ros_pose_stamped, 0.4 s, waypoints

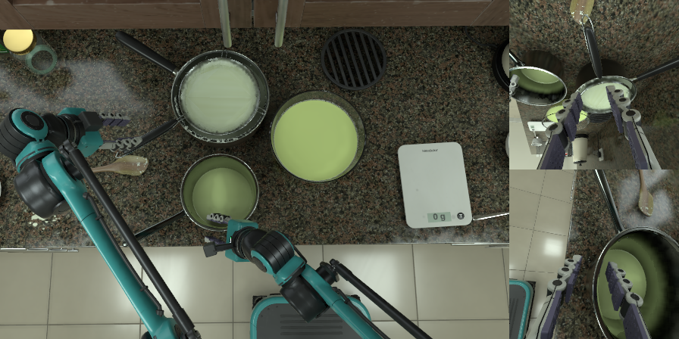R 495 317 1004, 23 51 -83, 97 -11 20, 40. L 692 488 1170, 26 -43 -87, 86 51 0, 40. Camera 424 223 2126, 19 -1 -98, -1 -100 0
right_pose: {position: {x: 0.4948, y: 0.3171, z: 1.0043}, orientation: {x: -0.693, y: -0.658, z: -0.272, w: 0.113}}
right_gripper: {position: 0.0398}
left_pose: {position: {x: 0.6923, y: 0.4876, z: 1.1697}, orientation: {x: 0.477, y: 0.840, z: -0.127, w: 0.224}}
left_gripper: {position: 0.0397}

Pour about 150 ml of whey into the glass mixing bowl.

right_pose: {position: {x: 0.4980, y: 0.3240, z: 0.9935}, orientation: {x: -0.693, y: -0.659, z: -0.270, w: 0.109}}
left_pose: {position: {x: 0.6927, y: 0.4866, z: 1.1691}, orientation: {x: 0.476, y: 0.840, z: -0.129, w: 0.225}}
